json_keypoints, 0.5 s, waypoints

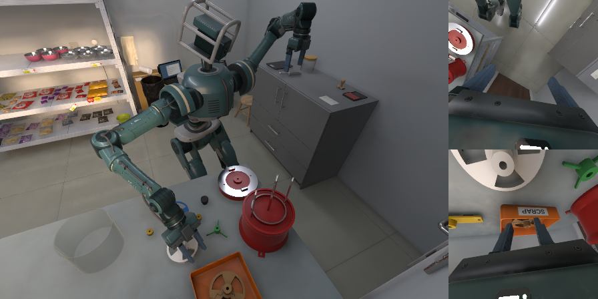R 511 -507 83, 63 4 -77, -6 100 0, 43. L 317 270 441, 0 0 -100, 0 100 0, 110. Base. Camera 763 -653 775, -52 54 -66, 72 70 1
{"right": {"points": [435.3, -511.8, 176.0, 513.1, -538.5, 83.1, 509.2, -475.6, 83.2]}, "left": {"points": [317.5, 269.7, 560.7, 317.4, 334.6, 440.6, 317.4, 204.6, 440.7]}, "base": [0.0, 0.0, 0.000]}

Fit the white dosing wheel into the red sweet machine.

{"right": {"points": [329.4, -567.3, 155.9, 415.4, -554.4, 67.4, 384.0, -499.7, 67.3]}, "left": {"points": [317.3, 269.9, 560.7, 317.2, 334.8, 440.7, 317.2, 204.8, 440.8]}, "base": [0.0, 0.1, 0.000]}
